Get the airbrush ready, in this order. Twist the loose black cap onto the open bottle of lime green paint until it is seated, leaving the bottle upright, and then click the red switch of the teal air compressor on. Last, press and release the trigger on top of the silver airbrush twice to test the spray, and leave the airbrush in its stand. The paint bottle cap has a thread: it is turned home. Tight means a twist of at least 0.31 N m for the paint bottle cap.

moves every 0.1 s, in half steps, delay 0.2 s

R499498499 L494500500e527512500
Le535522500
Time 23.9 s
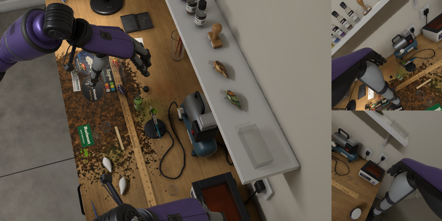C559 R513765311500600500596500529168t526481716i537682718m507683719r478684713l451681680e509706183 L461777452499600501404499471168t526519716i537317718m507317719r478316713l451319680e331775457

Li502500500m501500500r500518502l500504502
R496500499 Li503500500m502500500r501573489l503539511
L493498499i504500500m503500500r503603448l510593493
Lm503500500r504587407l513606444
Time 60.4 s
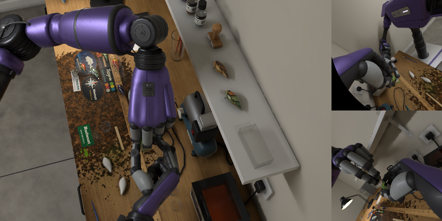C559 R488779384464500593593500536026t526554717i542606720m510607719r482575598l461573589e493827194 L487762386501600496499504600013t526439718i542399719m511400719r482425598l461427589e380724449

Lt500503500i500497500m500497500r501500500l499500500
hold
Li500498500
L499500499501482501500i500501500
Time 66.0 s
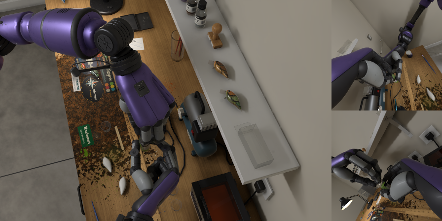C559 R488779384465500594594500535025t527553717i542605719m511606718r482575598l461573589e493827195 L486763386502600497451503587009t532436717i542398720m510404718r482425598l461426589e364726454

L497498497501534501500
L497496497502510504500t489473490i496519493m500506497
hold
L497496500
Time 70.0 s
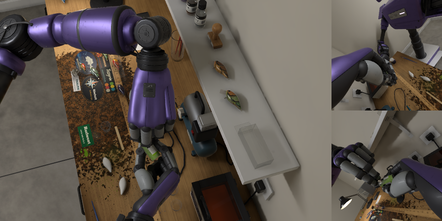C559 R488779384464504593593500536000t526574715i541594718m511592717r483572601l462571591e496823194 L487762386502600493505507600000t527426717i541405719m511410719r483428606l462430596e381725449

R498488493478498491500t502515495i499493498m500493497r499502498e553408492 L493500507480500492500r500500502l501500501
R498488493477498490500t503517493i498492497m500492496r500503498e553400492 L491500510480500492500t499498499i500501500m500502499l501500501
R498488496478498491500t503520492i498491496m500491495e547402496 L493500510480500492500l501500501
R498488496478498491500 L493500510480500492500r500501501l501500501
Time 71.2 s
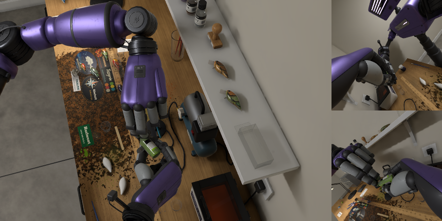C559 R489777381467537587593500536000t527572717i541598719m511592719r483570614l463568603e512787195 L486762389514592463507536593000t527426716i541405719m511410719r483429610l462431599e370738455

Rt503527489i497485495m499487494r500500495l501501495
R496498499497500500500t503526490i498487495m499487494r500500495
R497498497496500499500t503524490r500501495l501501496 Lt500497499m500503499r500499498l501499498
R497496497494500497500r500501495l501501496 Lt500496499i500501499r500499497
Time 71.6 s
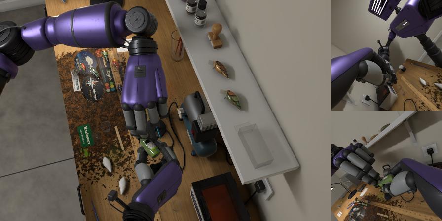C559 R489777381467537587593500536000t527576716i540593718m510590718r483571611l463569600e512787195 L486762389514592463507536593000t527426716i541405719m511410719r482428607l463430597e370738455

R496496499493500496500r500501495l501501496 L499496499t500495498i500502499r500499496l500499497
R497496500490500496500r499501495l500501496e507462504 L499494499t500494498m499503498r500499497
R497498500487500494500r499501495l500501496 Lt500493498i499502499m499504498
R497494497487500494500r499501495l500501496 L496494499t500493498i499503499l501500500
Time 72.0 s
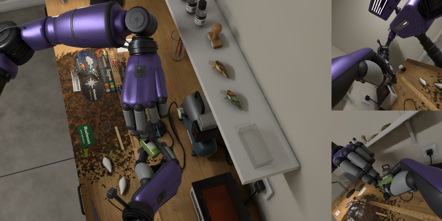C559 R489777381467541585593500536000t527576716i541592718m511590718r483571605l463570595e513781196 L486762388513592463507536593000t528425716i541405718m511410719r482427604l462429594e370737455

R496496499484500494500r500502496l500501497 L496494499t500492498m500505498r500500501
R496496499486500495500l500502498 Lt500491497
R496496499488498495500r499503498 L497494500t500494498i500502499m500504498r499499497l501499498
R497498497490498496500l500501499 Lt499501500i500499500m500501499r499499495l500499496
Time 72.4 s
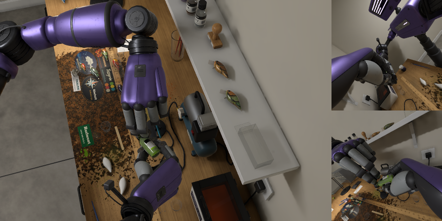C559 R489777381469551581593500536000t527577716i541592718m511590718r483573599l462572590e514771199 L486761388514592463507536593000t528425716i541406718m511410719r483427603l462429594e370737455

R500496497493500496500 Lt499503500i500499501m499500500r500499497l500499498
L497498497t499502500r501500501l500501501
Lr501501504l501501503
Lr500501504l501501504
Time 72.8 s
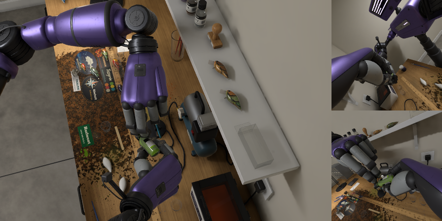C559 R489778380470556577593500536000t527577716i541592718m511590718r482575598l461573589e515767200 L486760389514592463507536593000t528427716i541404719m510410719r483426600l462428591e370737455

Lt500489497i499505498m500505498r500501503l501501503
Lt501482494i498508497m500509496r500500501l500500501
L497496500499496504500t501488496i499505498m500505497r500500501l500501501
L494494503496490510500t500505499i500493500m500492499r500501503l500500503e524496495
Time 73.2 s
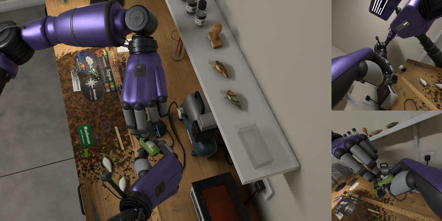C559 R489778380470556577593499536000t527577716i541592718m511590718r482575598l461573589e515767200 L486760389514592463507536593000t528425716i541406719m510410719r483428605l462429595e370737455

L493492507494486516500t499519501i501485501m500482501l499499505
L493492510492480520500t499521502i501489500m500485501r500501503l500499505
L493494510490478523500t499520503i501487501m501484502r499500504l501500503
L492492512487476523500r499500504l501501502
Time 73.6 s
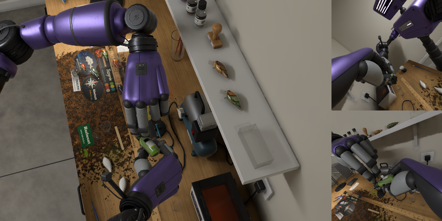C559 R489777380470556577593499536000t527577716i541592718m511590718r482575598l461573589e514767200 L485759390508592461496540592011t527434716i541396719m510399719r483429608l461429599e368737455

R497494500 L489490512486476525500r499500504l501501502e507522501
R496490499501500501500 L489492512484476523500m500498500r500500504
R496490499e501506496 L492496512484476521500l501501501
R497488500504500501500e501504493 L493498510481476518500r500501503l501501501e493530502
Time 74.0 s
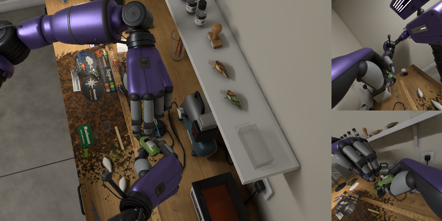C559 R489777380470556577593500536000t527577716i541592718m511590718r482575598l461573589e515767200 L483758392498588453472545585035t527448718i542387720m511387720r482429612l462430602e364740456

R497486500 L490498508481476518500l501501501e490534505
R497484500504500501500 L489498509478476518500l501501501
R499482499504500501500 L491494510477476517500
R497482497504500501500 L491494510477474514500
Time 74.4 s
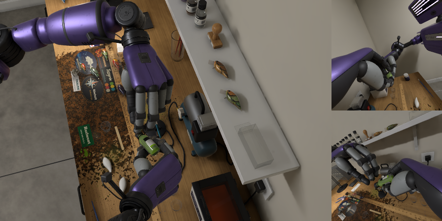C559 R489775381470554579593500536000t527577716i541592718m511590718r482575598l461573589e515766199 L482757393494580441450549571036t527449718i542387720m511387720r483430616l463431604e355746458

R496482499504500501500 L490494508478478512500
R496486499504500501500e500510497 L489494506482482508500e487528502
R497488500504500501500 L493494505485484505500e494534500
R499488499504500501500 L493496505486486506500e500536500
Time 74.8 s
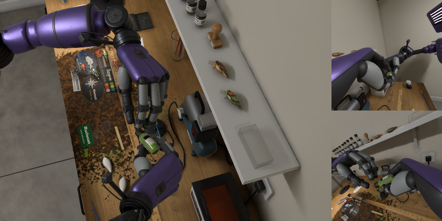C559 R489771381469551580593500536000t527577716i541592718m511590718r482575598l461573589e515767199 L480755395497569427434553553036t527449718i542387720m511387720r483430616l463431604e345750459

R497488500 L492496503487490505500e506532500
R497488500501500501500 L492496503489492503500e511530499
R496490499503500500500 L493496502489492503500e511528499
R496492499503500500500 L493498502489492503500e511532499
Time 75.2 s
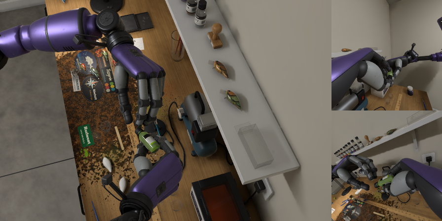C559 R489769381469549581593500536000t527577716i541592718m511590718r482575598l461573589e515767199 L480754395501561421427555541036t527449718i542387720m511387720r483430616l463431604e338756459

R497494500 L493498502489492503500e511534499
R497492500501500501500 L494498503490492502500e514532499
R496492499 L494496503490492502500e514530499
R497492497501500501500 L494496500492492500500e517534499
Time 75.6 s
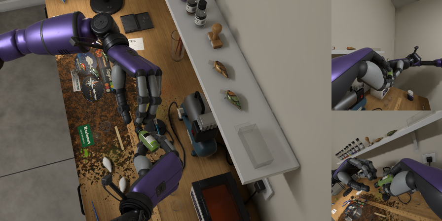C559 R489767381469548582593499536000t527577716i541592718m511590718r482575598l461573589e515768199 L479753396505555417423555532036t527449718i542387720m511387720r483430616l463431604e333761458

R497494497501500501500 L493498499493494502500e520538499
R497494500503500500500 L493498502492494503500e520538499
R496494499t503523491 L493498502490494502500e515542498
R496494499 L493498502492494500500e515542498
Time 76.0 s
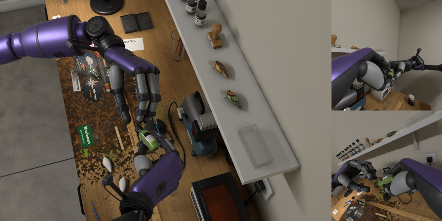C559 R489766381468547583593500536000t527577716i541592718m511590718r482575598l461573589e515768198 L479753396509551414421556524036t527449718i542387720m511387720r483430616l463431604e329764458

R497492500501500501500 L493500502492494500500e518546498
R497494500 L493500499490494502500e520556496
R497494500 L490498499489496501500e522560496
R497492497503500500500 L489498501489496501500e518562495
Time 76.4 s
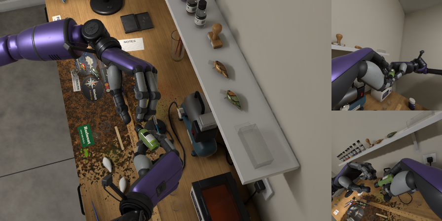C559 R489765381468546583593500536000t527577716i541592718m511590718r482575598l461573589e515768198 L479753396514546412419556517036t527449718i542387720m511387720r483430616l463431604e325766457

R496494499 L484496499489496501500e517568494
R497494500t503524490 L483494501489494501500e515568492
R496494499 L485496502489494501500e512562492
R496492499501500501500 L486502501489494501500e514568491
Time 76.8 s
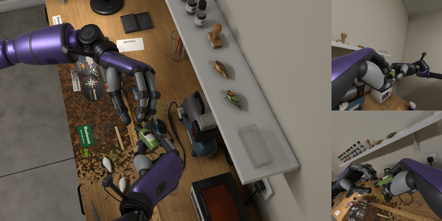C559 R489764381468544584593500536000t527577716i541592718m511590718r482575598l461573589e515769198 L479752396518540410418556509036t527449718i542387720m511387720r483430616l463431604e321771456

L487504499490494499500e515572489
R499494499 L489506501490492499500e511568488
R497492500501500499500 L487502499489492501500e509554490
R496492499503500500500 L487502496489492501500e507548490
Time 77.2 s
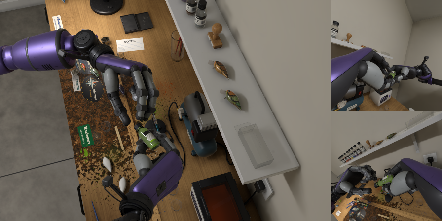C559 R489763381467544584593500536000t527577716i541592718m511590718r482575598l461573589e515769198 L479752395523534409417556500036t527449718i542387720m511387720r483430616l463431604e318782453

R496494499 L491500495486492498500e508550488
R497494497 L493506493481486497500e503578476
R497492500503500500500 L491508495477482495500e500604462
R496492499 L487510494473480494500e492608452
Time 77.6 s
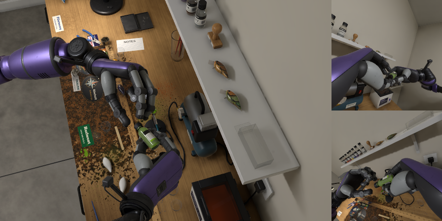C559 R489762381467543584593500536000t527577716i541592718m511590718r482575598l461573589e515769198 L479752395531525408418556488036t527449718i542387720m511387720r483430616l463431604e313795448

R496494499 L488514492471478493500e493608445
L490518491473480491500e500612438
Ri497489496 L490516491476482491500e511610434
L493510493481486491500e521590444
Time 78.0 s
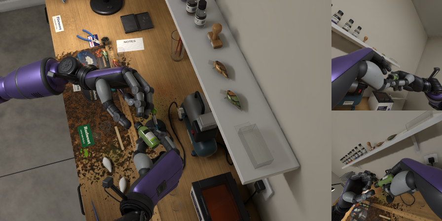C559 R489761381467542585593499536000t527577716i541592718m511590718r482575598l461573589e515769198 L479753395548506412425554463036t527449718i542387720m511387720r483430616l463431604e306818435

L494508495487490494500e525562461
L496502496493496496500e525532485
hold
hold
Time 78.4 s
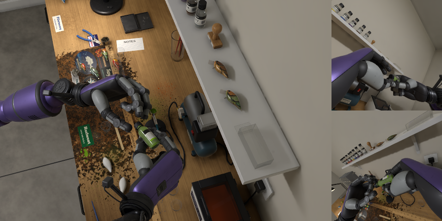C559 R489761381467542585593499536000t527576716i541592718m511590718r482575598l461573589e515769198 L478755394557492418433552448036t527449718i542387720m511387720r483430616l463431604e305833424

hold
L500498494
L504498487e531504507
L506496484e536508505
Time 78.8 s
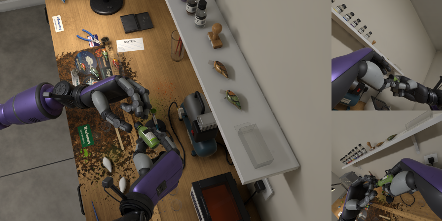C559 R489761381467542585593499536000t527576716i541592718m511590718r482575598l461573589e515769198 L478755394557491418432552448036t527449718i542387720m511387720r483430616l463431604e306833424

L508494483e533506508
L505496486
L504496487
L502496489
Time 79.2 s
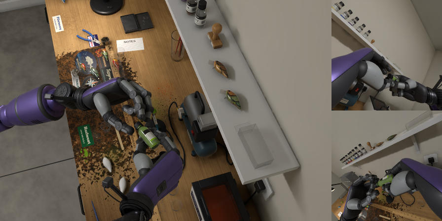C559 R489761381467542585593499536000t527576716i541592718m511590718r482575598l461573589e515769198 L481754391556492418432552448036t527449718i542387720m511387720r483430616l463431604e309834424

L501496490
hold
hold
hold
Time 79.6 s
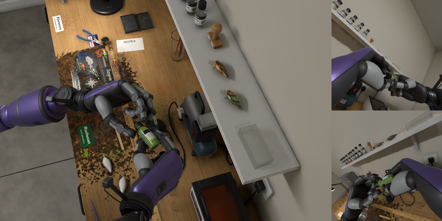C559 R489761381467542585593499536000t527576716i541592718m511590718r482575598l461573589e515769198 L482754388556492418432552448036t527449718i542387720m511387720r483430616l463431604e310834424

Lt500494500i500505500m500505500
Li500506500m500506500
Lt500494500i500506500m500506500
Lt499494500i500506500m500506500
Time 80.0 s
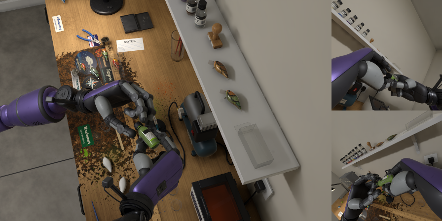C559 R489761381467542585593499536000t527576716i541592718m511590718r482575598l461573589e515769198 L482754389557492418432552448031t527446718i542389720m511389720r483430616l463431604e309834425

Lt499495500i500506500m500506500
Lt500494500i500506500m500506500
Lt500499499i500503499m500501499
Lt501491497i499504498m500505497r500499498l500500498
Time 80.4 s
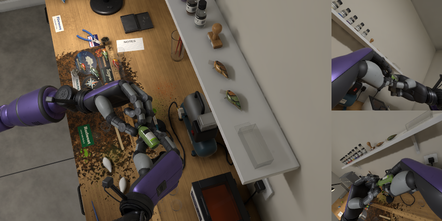C559 R489761381467542585593499536000t527576716i541592718m511590718r482575598l461573589e515769198 L482754389557492418432552448018t526440718i542396720m511396720r483430616l463431604e309834425

Lt502483494i498508497m499508496r500500495l501500495
Lt503476492i497511496m499511495r500500495
Lt503479493r500500495l501499496
Li498512496r500499495l501499496
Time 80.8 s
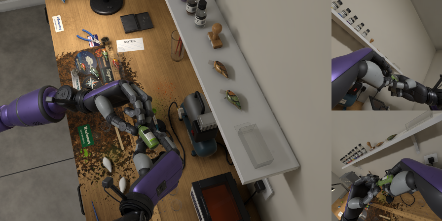C559 R489761381467542585593499536000t527576716i541592718m511590718r482575598l461573589e515769198 L482754389557492418432552448013t526437717i542397719m511397719r483430613l463431601e309834424

Lt503481494r500499495l501499496
Lr500499495l501499496
Li497512496r500499495l500499496
hold
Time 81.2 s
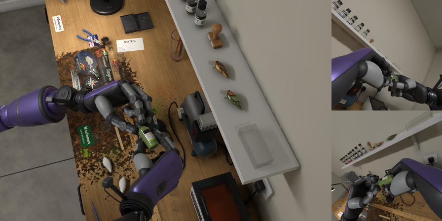C559 R489761381467542585593499536000t527576716i541592718m511590718r482575598l461573589e515769198 L482754389557492418433552448012t526436717i542397719m511398719r483430607l463430596e309834424

L496498502r499499495l500499496
L494494503
L492490506r499498497l500499497
L490486508t502487496i498510497m500507497r500498498l500498498
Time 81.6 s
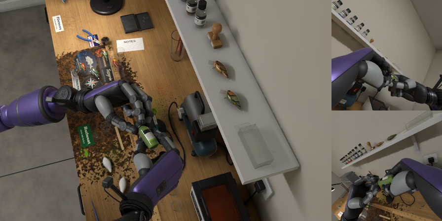C559 R489761381467542585593499536000t527576716i541592718m511590718r482575598l461573589e515769198 L482754389557492418432552448012t526436717i542397719m511398719r483429601l462429591e309834425

Ri498490496 L490486508m500506498r500497498
L492488506
Rm499488494 L493490505i498509497r499498499
Lt502485496i498510497m500507497
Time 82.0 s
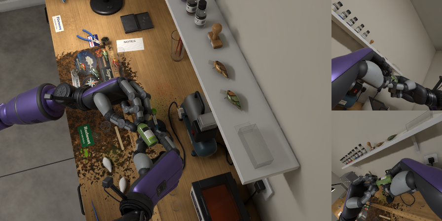C559 R489761381467542585593499536000t527577716i541592718m511590718r482575598l461573589e515769198 L480752391557492418432552448012t526436717i542397720m511398719r483426598l461426589e308832426

Lt503483495i498511496m499508497
Lt503480494i497512496m499509496
R497498497
Rt502523491r500501499l501500499
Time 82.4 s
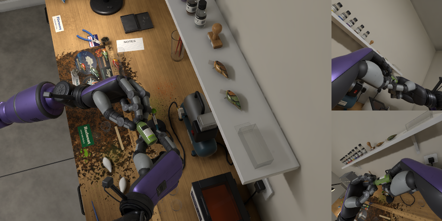C559 R489761381467542585593499536000t527577716i541592718m511590718r482575598l461573589e515769198 L480751391557492418432552448012t526437717i542398719m511399719r482425598l461426589e308832426

Rt502515494i498494498m499492496r500502496l500501497 Li498512496
R500502494t501508496i499498499m499496498l499501497 L493496505501500501500
R506508484t501501499i500501501m500499500r500502496l499501497 L483492519503502503500
R514514467t501496500i501504501m500502501r500502498l500501499 L472490540507504504500
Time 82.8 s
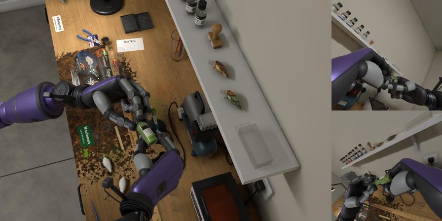C559 R489761381467542585593499536000t527576716i541592718m510590718r482576595l460574586e515770198 L480751391557492418432552448012t526436717i542398719m510399718r482425598l461426589e308831426

R519518450r501499504l501498504e510524441 L466492558516508509500
R523520439r501497507l502497507e512522430 L468496565520512513500e516446545
R519518434t500507498i499497499m500497499r501497509l502496508e510520423 L480504558526516516500e535442554
R518516430t500508498m500497498r500498506e509516422 L494516546529518518500e545428563
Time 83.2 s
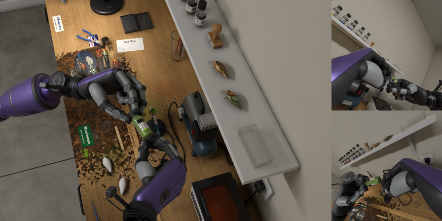C559 R493764373468542585593499536000t528572716i542596719m510591719r483576596l460574588e517773187 L475750401554502416428552454012t526436717i542398719m510399718r482425598l461426589e304823430

R516508428t500495500i500506500m501508500r500498507l501498506e508510420 L501518541531518517500e547412567
R514506429t499476502i501515501m500517501r500498508l501498507e506508419 L500516538532516515500
R511506432t500478502i501521502m500523502r500499507l500500506e502506426 L498514538532514515500
R510506441t499475502i500519501m500521501r499501506l500501505e501506431 L499518537532512515500
